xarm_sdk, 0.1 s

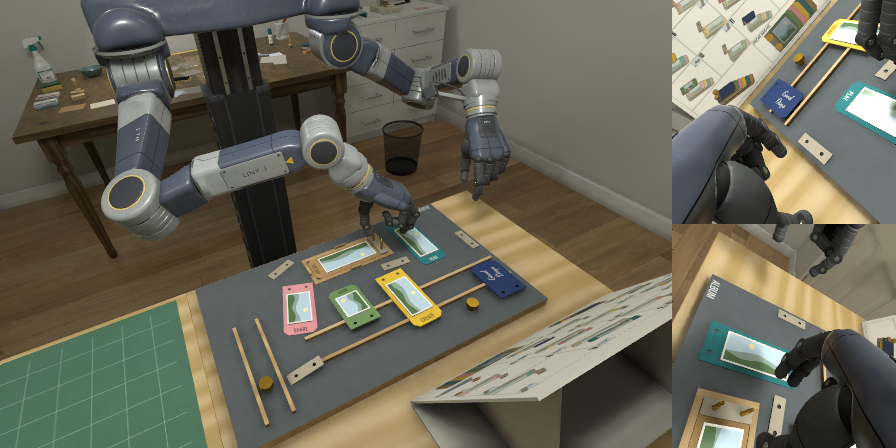R 444 125 88, -1 -1 -100, 27 96 -1, 52, tips 15 13 124, 24 80 125, 6 80 125, -10 40 66, -21 39 60. L 439 335 112, -2 -5 -100, -93 36 0, 36, tips 15 -12 124, 15 -81 125, 6 -44 75, -10 -40 66, -21 -39 60. Base. Camera 955 -198 571, -73 31 -61, 44 90 -6
right.set_servo_cartesian([444.2, 125.3, 88.1, -179.4, -0.5, 164.2])
right.set_gripper_position(460)
right.move_thumb(15.0, 13.3, 124.5)
right.move_index(23.6, 80.3, 125.5)
right.move_middle(6.2, 80.2, 125.4)
right.move_ring(-9.9, 40.2, 66.5)
right.move_little(-20.9, 38.6, 59.7)
left.set_servo_cartesian([439.4, 335.4, 112.2, 179.8, -3.3, -111.3])
left.set_gripper_position(317)
left.move_thumb(15.0, -11.7, 124.2)
left.move_index(15.4, -81.5, 125.4)
left.move_middle(6.1, -43.6, 74.6)
left.move_ring(-9.9, -40.2, 66.1)
left.move_little(-21.0, -39.4, 59.6)
base.move(0.0, 0.0, 0.0)

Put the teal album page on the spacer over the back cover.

right.set_servo_cartesian([441.2, 175.7, 75.2, -179.7, -0.2, 175.7])
right.set_gripper_position(465)
right.move_thumb(15.1, 12.8, 124.5)
right.move_index(23.6, 80.7, 125.5)
right.move_middle(6.0, 80.8, 125.4)
right.move_ring(-9.9, 40.3, 66.6)
right.move_little(-20.6, 38.6, 59.7)
left.set_servo_cartesian([443.3, 376.5, 121.1, 179.9, -0.5, -114.8])
left.set_gripper_position(320)
left.move_thumb(15.1, -11.4, 124.0)
left.move_index(15.4, -82.0, 125.2)
left.move_middle(6.1, -43.6, 74.7)
left.move_ring(-9.9, -40.2, 65.7)
left.move_little(-21.6, -39.4, 59.1)
base.move(0.0, 0.1, 0.0)
